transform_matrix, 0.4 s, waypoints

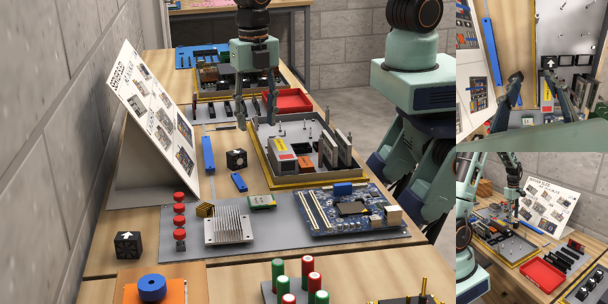R 482 213 103, 0 -1 -100, -98 -22 0, 59. Base. Camera 638 1328 511, -7 -91 -40, -99 10 -6
matrix: 0.219 -0.976 0.003 0.482 -0.976 -0.219 -0.006 0.213 0.007 -0.002 -1.000 0.103; gripper: 0.059
base: 0.000 0.000 0.000

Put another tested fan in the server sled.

matrix: 0.418 -0.908 -0.002 0.534 -0.908 -0.418 -0.001 0.238 0.000 0.002 -1.000 0.071
